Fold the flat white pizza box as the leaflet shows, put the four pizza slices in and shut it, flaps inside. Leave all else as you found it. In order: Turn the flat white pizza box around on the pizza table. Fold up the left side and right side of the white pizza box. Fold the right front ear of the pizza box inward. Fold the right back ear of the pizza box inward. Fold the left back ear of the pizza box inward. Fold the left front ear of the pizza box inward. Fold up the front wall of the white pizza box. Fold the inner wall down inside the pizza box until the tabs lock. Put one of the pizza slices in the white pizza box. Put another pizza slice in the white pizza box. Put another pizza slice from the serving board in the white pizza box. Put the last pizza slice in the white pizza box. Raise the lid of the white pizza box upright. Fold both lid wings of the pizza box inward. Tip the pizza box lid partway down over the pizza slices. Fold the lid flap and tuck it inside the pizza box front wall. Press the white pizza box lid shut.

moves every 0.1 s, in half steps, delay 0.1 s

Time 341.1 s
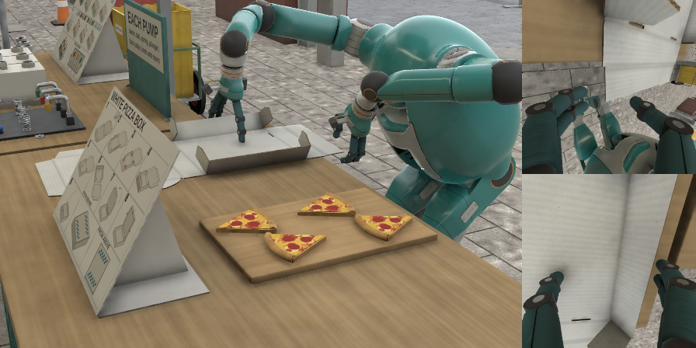C522 R481652722491599513446484583126t500425645i512574647m488573647e502588788 L555655689477581554468441574059t500539645i512462647m488462647e628594615

R500512500 L484504540
R500518500502500500500 L482498542
R500520498504496500500 L481496538
R495520492504484502500 L488480521504506502500
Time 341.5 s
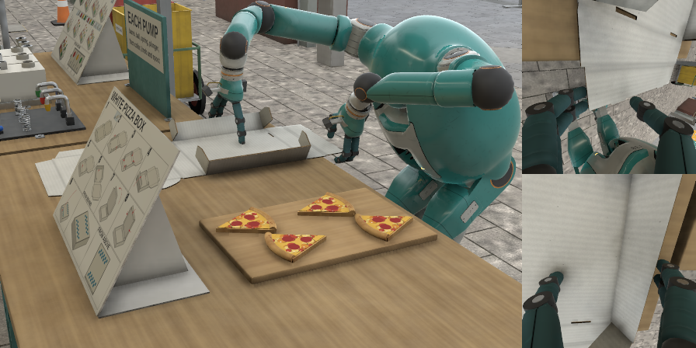C522 R481653722492599512446486583126t500425645i512574647m488573647e501589788 L551656697477581554468441574059t500539645i512462647m488462647e618596615

R491520487506472503500e502504480 L496462502506512501500
R488518483506466503500e504500478 L495454494508516503500i500502500
R488518483506464503500 L491456493508520503500
R488518483509462505500i500499500 L487460489508524503500i500504500
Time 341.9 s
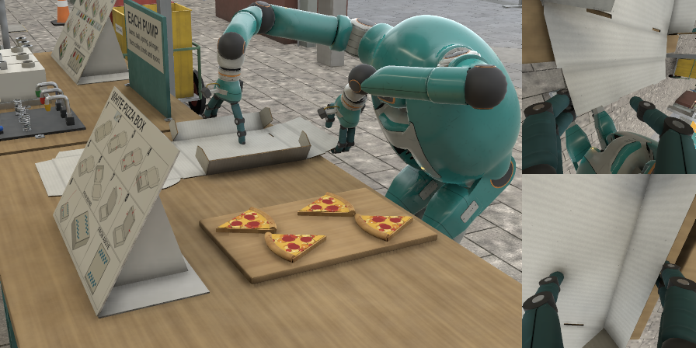C522 R478653719490599508430487570126t500425645i512576646m488573647e502589787 L550648699481578560476437574061t500539645i512460647m488462647e618595616

R490518483509462505500t500500501i500497501 L483464486508526503500
R490520483506462503500i500496501 L480470484508528501500
R491520485506462503500t500501501 L478472484506530501500i500505499
R495520492507474505500 L472478482504522504500
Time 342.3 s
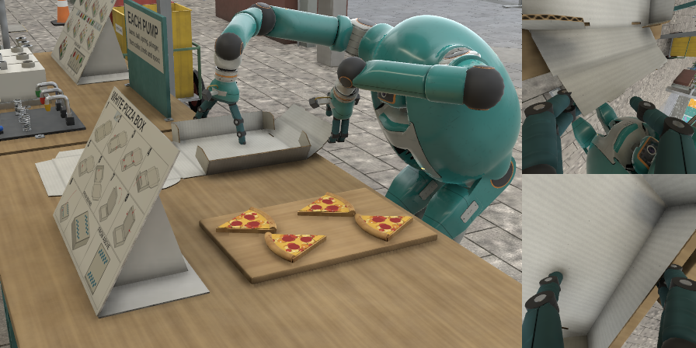C522 R475653715488599505415487550126t500423645i512575646m488573647e502590784 L548641696493574567490433573060t500539645i512461647m488462647e614597616

R500518498t500503501i500497501 L466486479502512502500
L462494477500506502500i500502500e474500506
Rt500504501i500498501 L462500477498504502500
Rt500505502 L462506477498504500500i500499501
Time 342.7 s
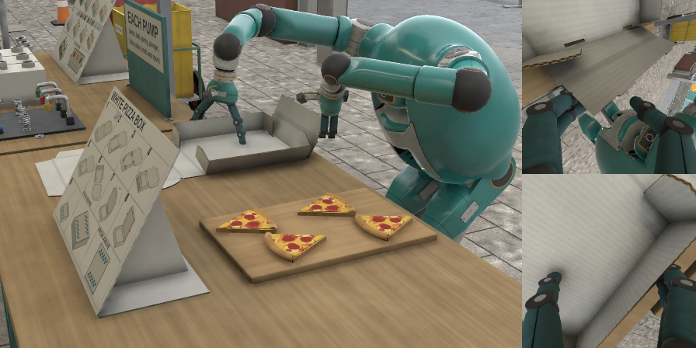C522 R474653715487599504412486545126t500422645i512574646m488573647e502590784 L542638692497573568497432573058t500539645i512466646m488462647e609597617

L466512475496502500500i500498501
Rt500506502 L487520465486502501500i500497501
L510528453476502500500i500494501
Rt500507503 L521528448474500500500i500492500
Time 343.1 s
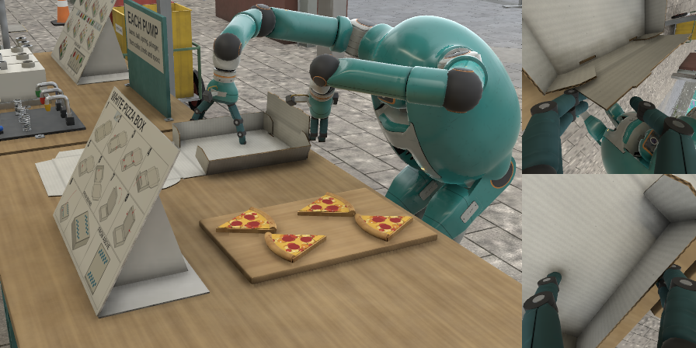C522 R474653715487599504412486545126t500422644i512574646m488573647e502590784 L538640685499578562498438578057t500539645i512467647m488462647e607597617

Rt500508503 L520524450474500500500i500493500
L497516464484500499500i500498500
Ri500498502 L470508479
Rt500508504 L460504484i500501500
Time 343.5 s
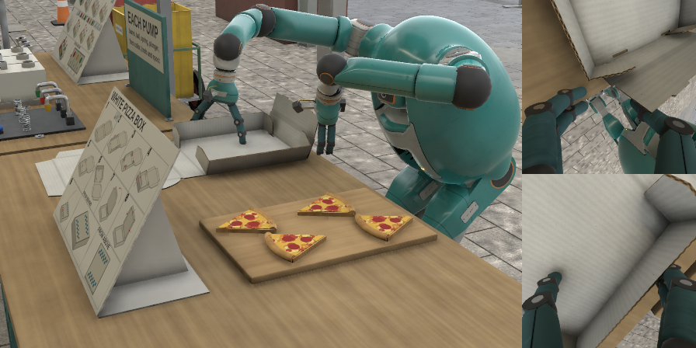C522 R474653714487599504412486545126t500423644i512574646m488573647e502590784 L540645676498586550498449586060t500539645i512461647m488462647e608596617

Rt500509504 L461502488i500501500e471500509
L470498503510500499500
Rt500510504i500495502 L480494518520500500500t500500501
Ri500494502 L486492521524500500500
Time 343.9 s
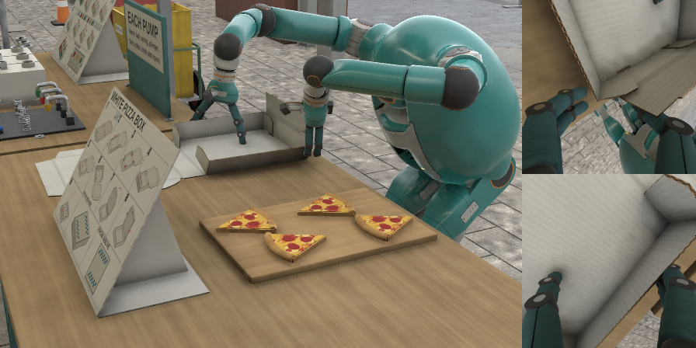C522 R474653714487599505412486545126t500423645i512576646m488573647e502590784 L533644676499584555498445584060t500539645i512462647m488462647e604598618

L488488519526502500500
Rt500510504i500494502 L489486515530506499500i500502500
Rt500511504 L491488509532506499500
L484492499522492500500i500504500
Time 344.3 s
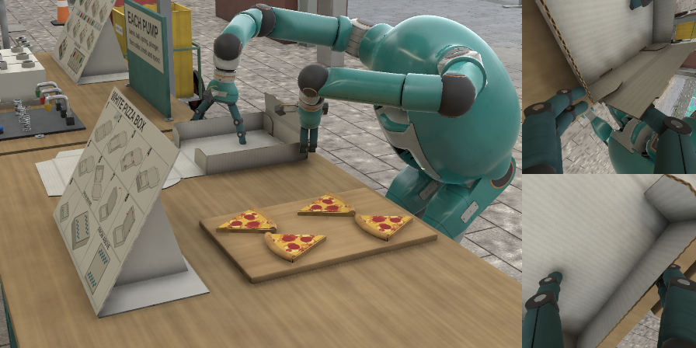C522 R474653714487599504412486545126t500423645i512575647m488573647e502590784 L531641679501571571500429571061t500539646i512459647m488462647e602603618

Ri500495502 L476496496510476501500t500500499i500506499
Rt500512504 L470500497498468500500
Ri500494502 L470502501486468497500i500507499
L472502505478472496500
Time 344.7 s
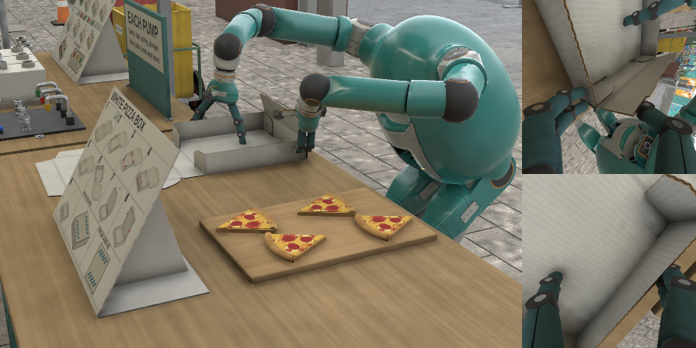C522 R474653714487599504412487545126t500424645i512575646m488573647e502590784 L526641679488568572488427567060t500538645i512461646m488462647e605601618

L476504506475472494500i500506500
L483504508475472492500e489464509
Rt500512503i500494502 L485506509475474490500
L487508509473474490500
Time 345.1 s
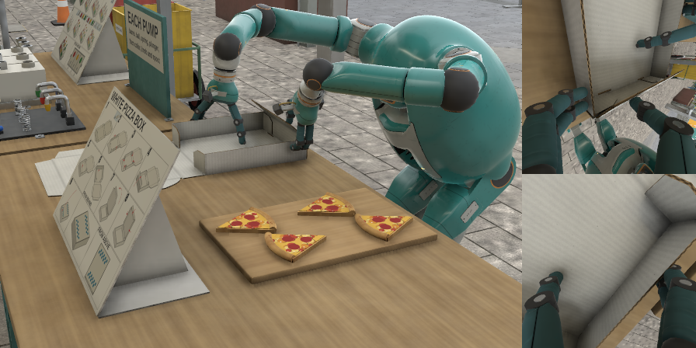C522 R474653714487599504412487545126t500424645i512575646m488573647e502590784 L523642679480581555471441575059t500538645i512463646m488462647e603595619

L491510509473474488500i500504500
Rt500512504 L493510509475476486500t500501501
Ri500493503 L495512509474478484500
L497514508472482482500i500502500m500502499
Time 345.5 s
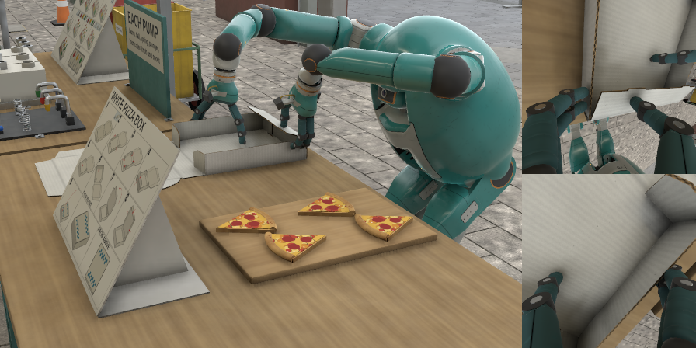C522 R474653714488599504412487545126t500424645i512574646m488573647e502590784 L522643680479590538455457578060t500539645i512464646m488461647e599591621

L497514508472488480500
Rt500513505 L499512506481494488500
Li500500501m500503500
L500510502498498496500
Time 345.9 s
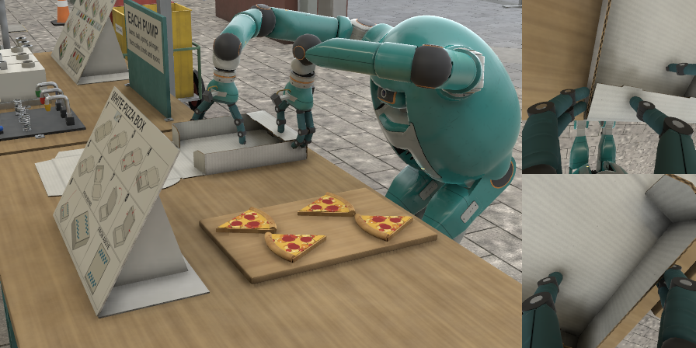C522 R474653714487599504412487545126t500424645i512574646m488573647e502590784 L521644681485597520444476579059t500539645i512465647m488460646e591587626

Li500499500m500504500
Rt500513505 Li500498500
L500508502496500496500t500496500i500505499m500501500
L501502506485494487500t500495500
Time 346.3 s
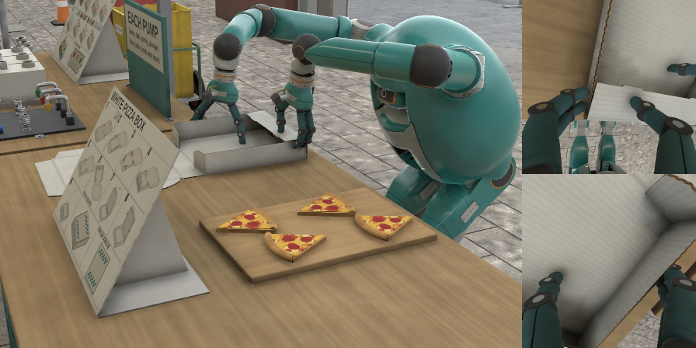C522 R474653714488599504412487545126t500424645i512574646m488573647e502590784 L521644681486597519444476579060t500539645i512464647m488461646e590587627

L501498508472488476500m500501500
Rt500513504i500492503 L501496510467486473500t500495500i500499500m500501500
Rt500514504 L503496510467482473500t500495500m500501500
L503498512474474476500t500495500m500501500e451476553
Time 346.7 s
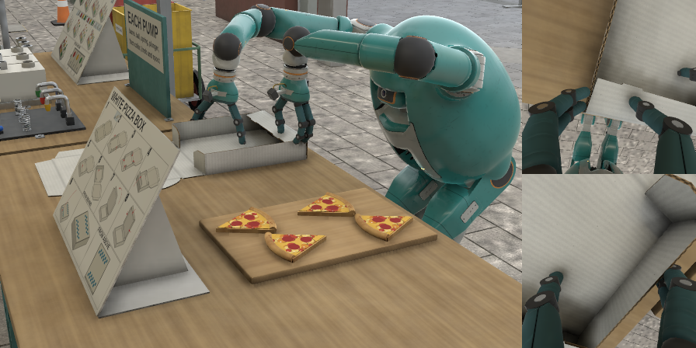C522 R474653714488599504412487545126t500424646i512574646m488573647e502590784 L522642682498600504437495577058t500537645i512466647m488459647e582583633

L501502512482468480500t500495500i500500499m500499500e460482546
L501504512484464481500t500495500i500501500m500499500
R500516504507498505500 L503506510486462481500t500488498i500510499m500510499
R503496506507504505500 L503506508491464489500t500476493i500520496m500521497
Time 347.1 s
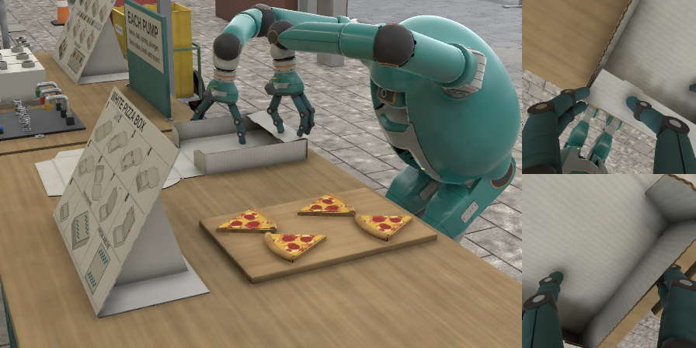C522 R474653715488599504412487545126t500425645i512574646m488573647e502590784 L522640685515598491420517557052t500532645i512466646m488460647e571579645

R505474510507510505500 L504508504495466494500t500467486i500528492m500530493
R507456507505514506500t500508503i500496502 L506506503498468498500t500508503i500497501m500502501
R510450501502520502500t500493498i500502500 L505506506500468498500t500524508
R518462480498530496500t500489496i500505498 L503506508500468500500t500530510i500484505
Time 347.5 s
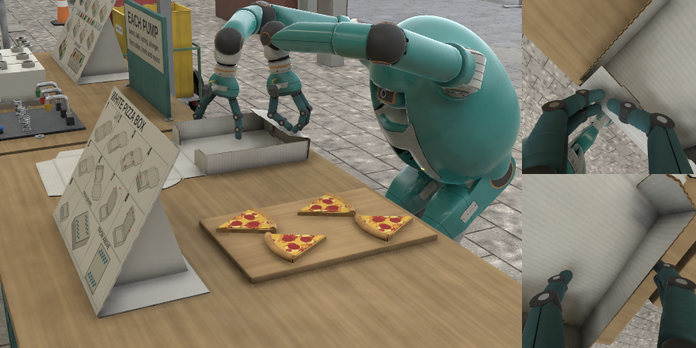C522 R475648716487599508415485551116t500437649i512567649m488573647e502587784 L522641686520598492410521537006t500507637i512486642m488482643e571579646

R528480457493540493500t500489497i500505498 L503508508500468500500t500525506
R533490445491544493500t500494498i500504498 L503510506500468498500t500523504i500498500
R533494441489544493500 L501512506500468498500t500522504
R531496441489544491500 L501512506500468500500t500520503
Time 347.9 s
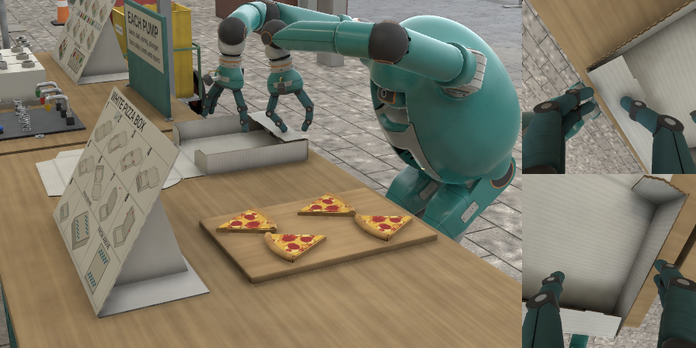C522 R482642707493600506435491576126t500425646i512573647m488573647e506585775 L523640688521598498403521512039t500527644i512471647m488471647e571578645

R531504445489544491500 L501514506500466500500t500518502
R522528460493532493500 L500514504498468502500e506492497
R512554477496518496500 L501514506498468504500t500511501
R505564489498508498500 L501514506499468506500t500506501
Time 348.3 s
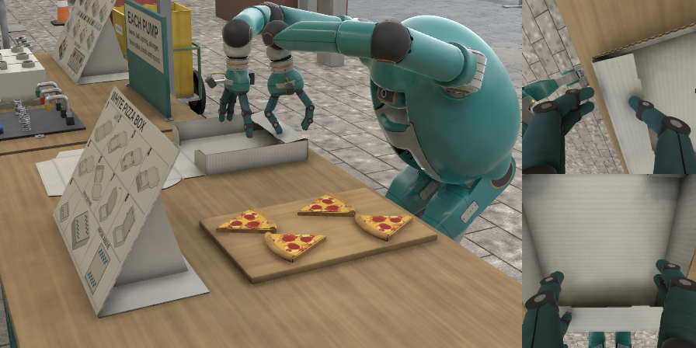C522 R488645697500600501459499591126t500425646i512574647m488573647e507589769 L523640690517598502402517488052t500540646i512471646m488471647e573576644

R502560496 L501514506499468506500t500501501
R498546500 L502512504499468506500t500499500
R498534500 L502512504497472506500t500497500
R498522500 L502518502491482515500t500495500
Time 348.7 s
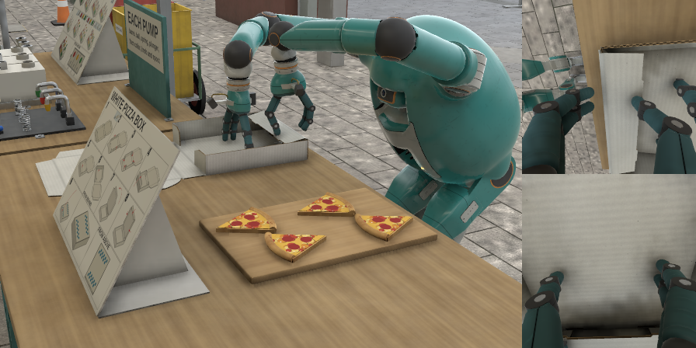C522 R489655696500600500460500592126t500425646i512574646m488575646e506593768 L523642691510599505407511466053t500541647i512471646m488471647e575575642

L502526500488492523500t500492500
L504528498490498521500t500491499
Ri500498501m500498501 L506528497493500515500t500491499
L504520498t500491499
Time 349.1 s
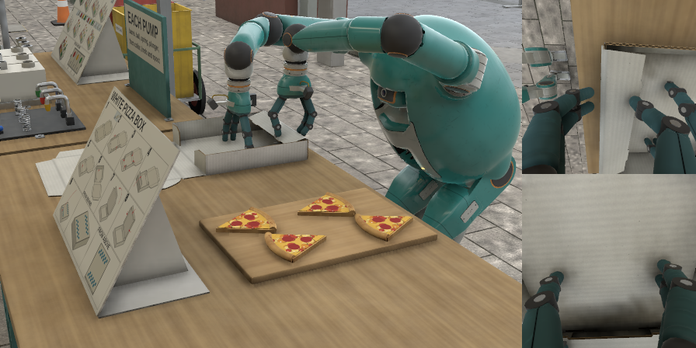C522 R489656695500600501461499592126t500425646i512575646m488575646e506593768 L523645692493600497408493461048t500536646i512471646m488471647e578574641

L504512498t500492499
Rm500497501 Lt500493499
Lt500493499
Ri500497502 L502510496i500504500m500504500
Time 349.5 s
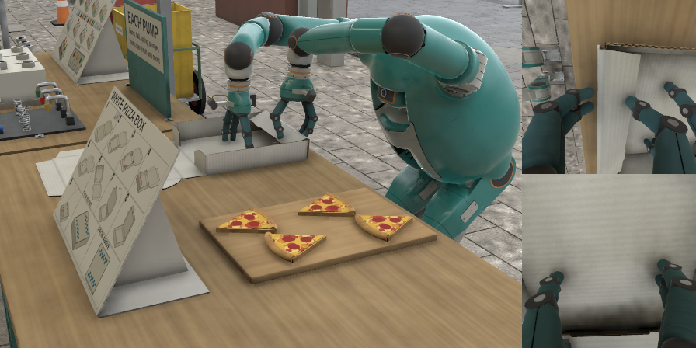C522 R489656695500600501461499592126t500425646i512575646m488575646e506593768 L523646692491600497409490461044t500532646i512471646m488471647e579574640

L497516486t500494500m500505500
Rm500496502 L494522478500502498500i500504500m500505500
L496524480502502496500t500501500i500501500m500501500
Ri500497501 L501522490501500494500t500495499i500505499m500505499
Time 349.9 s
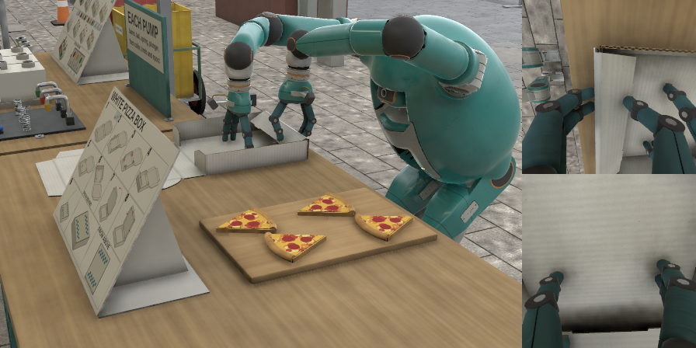C522 R489656696499600501461499592126t500425645i512575647m488575646e506593768 L522648690491600497408490462038t500529646i512474646m488474647e579575640

L503518494501500494500
Ri500496501 L504518496501500494500t500495499i500504499
L506518495501498494500m500503499
Rm500496502 L506518497501498492500
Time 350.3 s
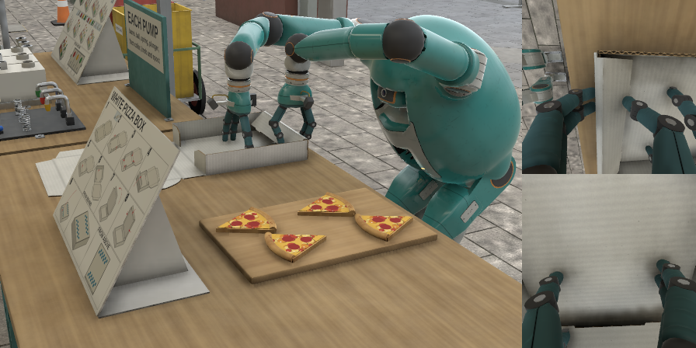C522 R489656696499600501461499592126t500425645i512574647m488575646e506593768 L522650690494600499408494462034t500527645i512476646m488476646e578577639

L506516497
L508514497499500494500
L508514497
R498522502 L508512499
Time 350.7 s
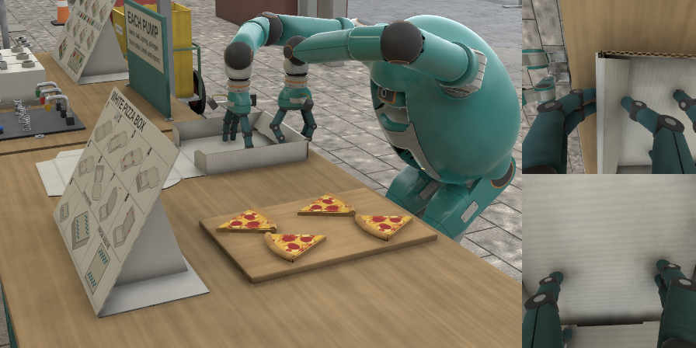C522 R489656696499600501461499592126t500425645i512574646m488575647e506593768 L523651690497600499408497462031t500525644i512477645m488478646e578577639

L508510499500500500500
Rm500495501 L510510499498500504500
L510508499495500509500
L508506499495500511500e508486501
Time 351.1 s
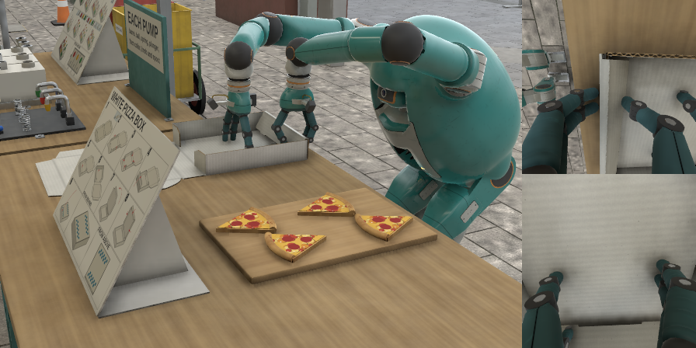C522 R489656696499600501461499592126t500424645i512574646m488574647e506593768 L524652690495600499408495462031t500526644i512478645m488478646e578577639

Re497502506 L508506499497500508500e508490499
Rt500501500 L508504499497500506500
Rm500495502 L506502499496498504500
L504504500498498502500t500495499
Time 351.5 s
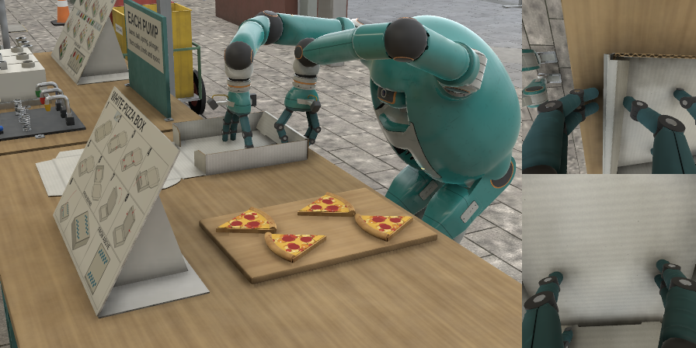C522 R489656696499600501461499592126t500424645i512574646m488574646e507592768 L525652691486599495408486463034t500529645i512478645m488478646e580575639

Rt500502501 L504504498
Rm500495503 L504504498500500500500
hold
hold
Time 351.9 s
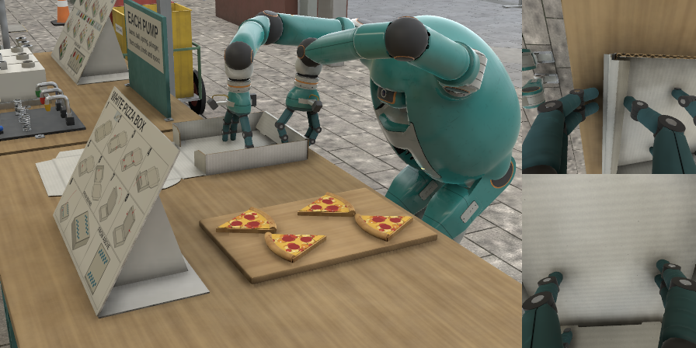C522 R489656696499600501461499592126t500424645i512574646m488574646e507592768 L525652691485599495409484462034t500529645i512478645m488478646e580575638

Rt500502501i500496502
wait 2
L504502498498500500500
L506498499498500502500
Rt500503502 L506498499498500504500
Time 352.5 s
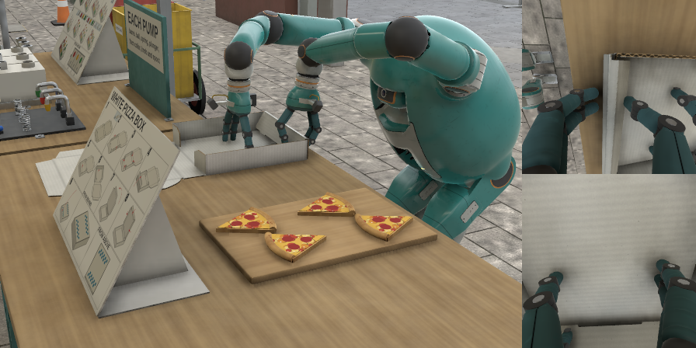C522 R489656696499600501461499592126t500424645i512574647m488574647e507592768 L525652691483598494409482463034t500529645i512478645m488478646e581574638

Rm500494502 L506498499498500504500
L504498500496498504500
L504498502496500504500
L506498501498500502500
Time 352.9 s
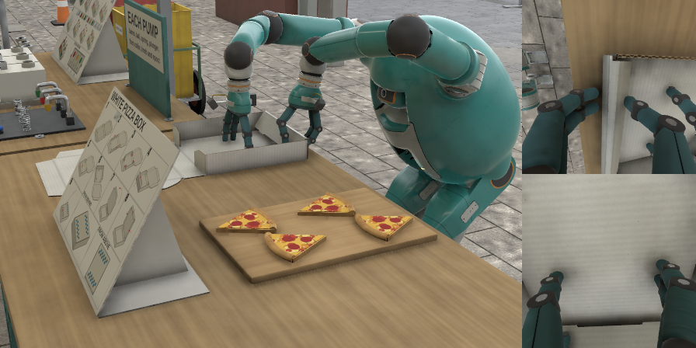C522 R489655696499600501461499592126t500425646i512574647m488574647e507592768 L526651691479598492410478463035t500529646i512478645m488478646e581573638

Ri500496501m500494502 L504500500
Rt500503501
hold
Rm500494502 L504508500503500494500
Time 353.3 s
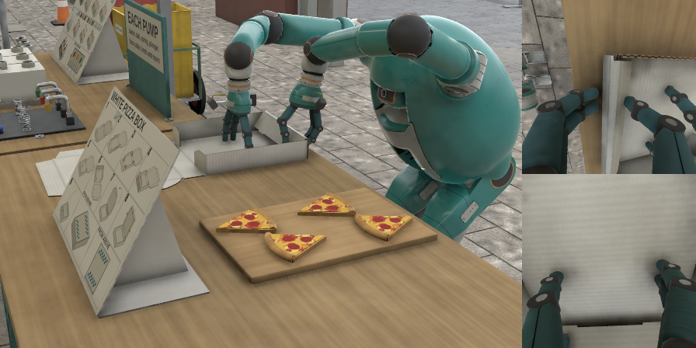C522 R489656696499600501461499592126t500425646i512574646m488574646e507592768 L526650690479597492410477463035t500529646i512478645m488478646e582573638

Rt500503501 L504512502505500489500
L504510502503500492500
hold
Rt500503501 Lt500494499m500501500
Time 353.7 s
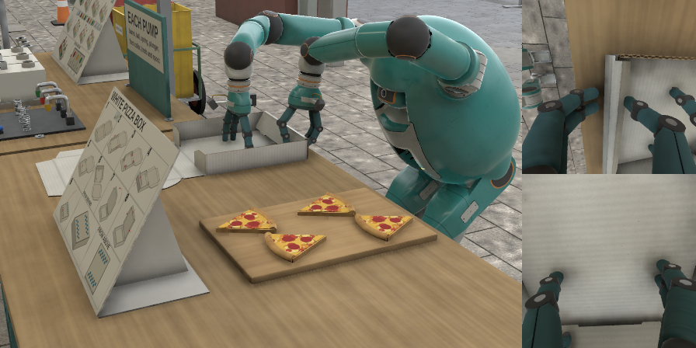C522 R489656696499600501461499592126t500425645i512574646m488574646e507592768 L526651691483598494409482462034t500529645i512478645m488478646e581574638

Ri500496502 Lt500493499i500501500m500502500
Lt500492499i500502500
Rt500503501 Lt500492498i500502500m500502500
Rm500493503 Lt500489497i500504499m500504499
Lt500488497i500505499m500505499
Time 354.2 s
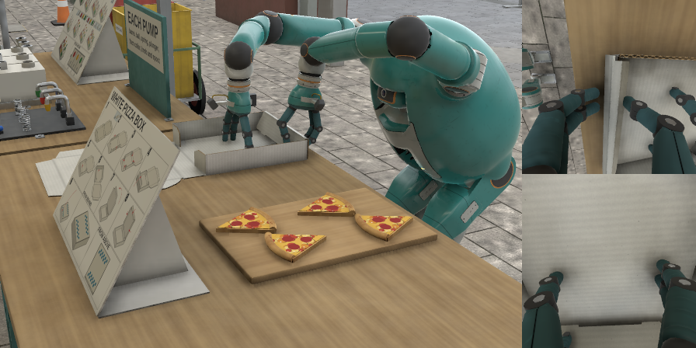C522 R489656696499600501461499592126t500425645i512574647m488575646e507592768 L526651691483598494409482462030t500527645i512479645m488480645e581574638

Lt500488497i500505499m500505499
Ri500495502 Lt500487497i500505499m500504499
Lt500487496i500505499m500504499
Lt500486496i500505499m500505499
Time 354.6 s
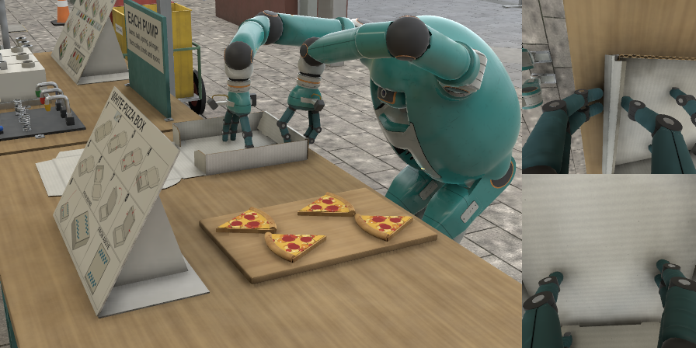C522 R489656696499600501461499592126t500425645i512574647m488574646e507592768 L526652691483598494409482462021t500523645i512485644m488486644e581574638

Lt500485495i500505499m500505499
Rm500492503 Lt500485495i500505499m500505499
Rt500504502 Lt500484495i500505499m500506499
Lt500484494i500506498m500506498
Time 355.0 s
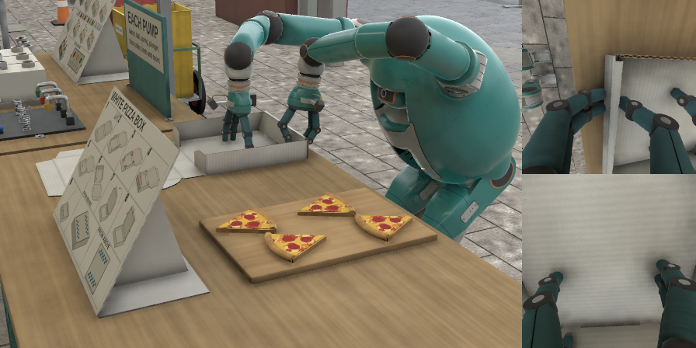C522 R489656696499600501461499592126t500425645i512574647m488574646e507592768 L526652691483598494409482462013t500519644i512489644m488489644e581575638

Lt500483494i500507498m500507498
Lt500482493i500507498m500508497
Lt500481492i500508497m500509497
Li500509497
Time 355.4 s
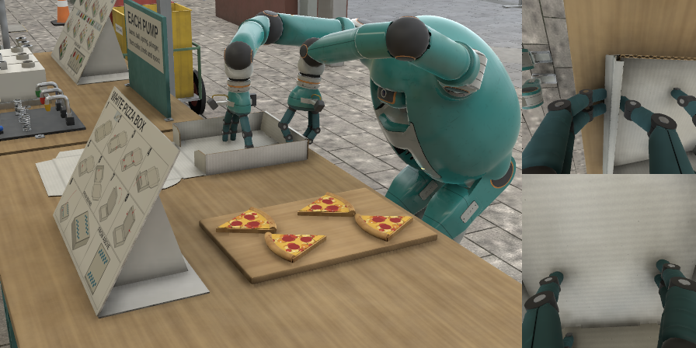C522 R489656696499600501461499592126t500425645i512574647m488574646e507592768 L526652691483598494409482462011t500518645i512490644m488490644e581574638

Lt500480491m500510496
Lt500479491i500510496
Lt500478490m500511496
Li500511495m500511495
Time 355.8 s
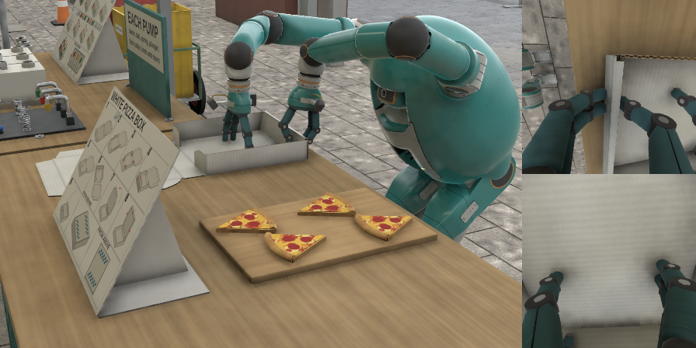C522 R489656696499600501461499592126t500425645i512574647m488574646e507592768 L526652691483598494409482462011t500518645i512490644m488491644e581574638

Lt500477489m500512495
hold
Lt500476488i500512494m500513494
L502500500498500500500
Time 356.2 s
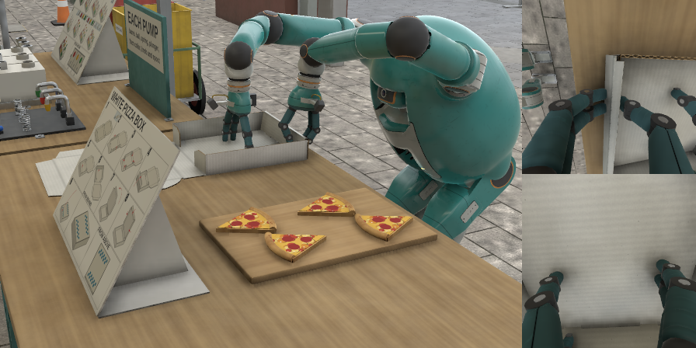C522 R489656696499600501461499592126t500425645i512574647m488574646e507592768 L526652691483598494409482462010t500518645i512490644m488491644e581574638

Rm500491503 L500498500498500502500t500474487i500513494m500514493
L498494498498500504500
L498492498498500504500t500473486i500516493m500517492
L496490498498500504500t500473486i500517492m500518492
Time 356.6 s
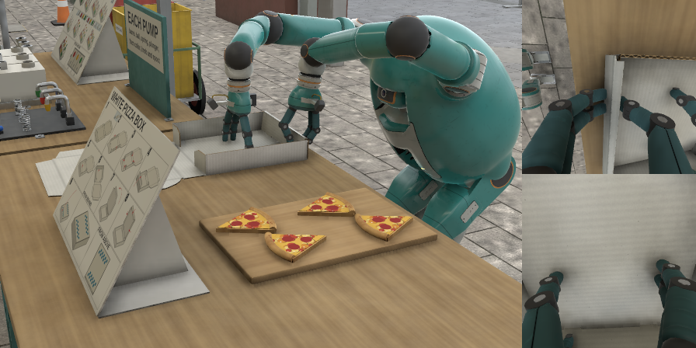C522 R489656696499600501461499592126t500425645i512574647m488574647e507592768 L526652691482598493409480462008t500515644i512490644m488491644e581574638

L496490498499500506500t500474486i500519492m500519491
Rt500505502 Lt500475486i500520491m500521490
Ri500495501 L496490500t500475485i500521490m500522489
hold
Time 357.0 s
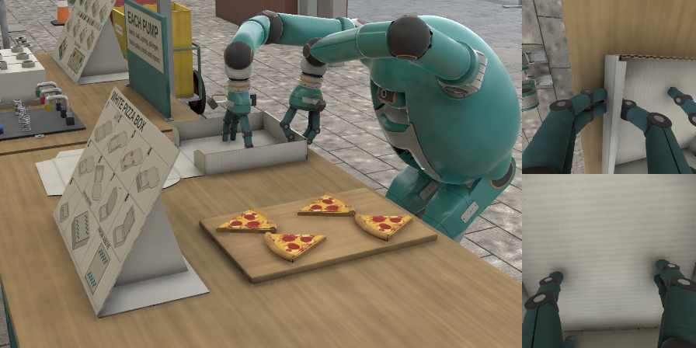C522 R489655696499600501461499592126t500424645i512574647m488574647e507592768 L526651690480598492410478462004t500512644i512491644m488491644e581574638

L494492501500500500500t500474484i500521489
Rm500492503 L496496500502500496500
Ri500496502 L496500502503500494500
hold
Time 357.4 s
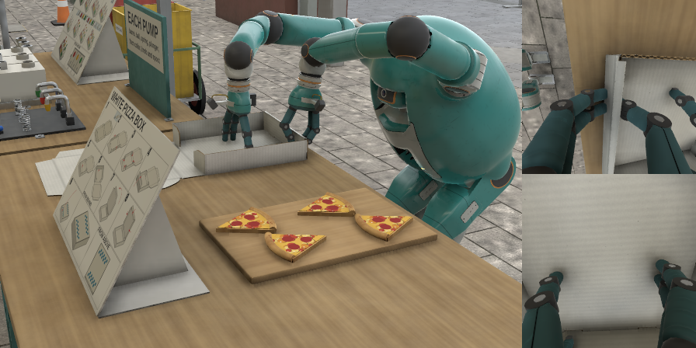C522 R489656696499600501461499592126t500425645i512574646m488574647e507592768 L526652690483598493409482462004t500512644i512492644m488492644e581575638

Ri500496502 L496498502502500498500
hold
L498498500
hold
R498518502 L500500500
R496510500t500505502 L502502500
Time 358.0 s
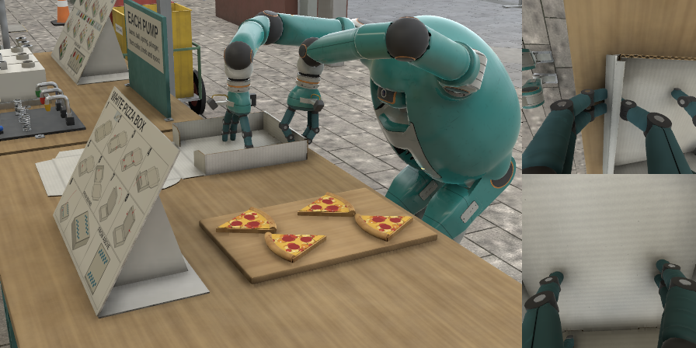C522 R489656696499600501461499592126t500425645i512574647m488574646e507592768 L526652691484599494409483462003t500512644i512492644m488492644e581575638

R486490499498500498500 L502502500498500500500
R476466498
R474446500500502500500t500501500i500500501m500498501
R479440510502502502500t500497499i500503499m500505498
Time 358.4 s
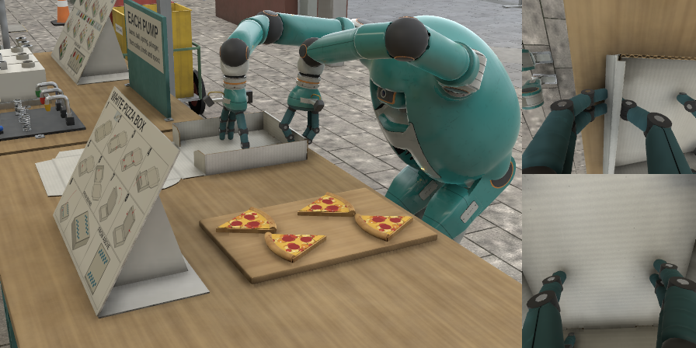C522 R485651695500600501461500592123t500429647i512570648m488567649e508590766 L526652691484598493409483462003t500512644i512492644m488492644e581575638

R496446541509500505500m500507498
R511454575517500507500t500497499
R520460591519500508500m500503499
R522462592521500508500
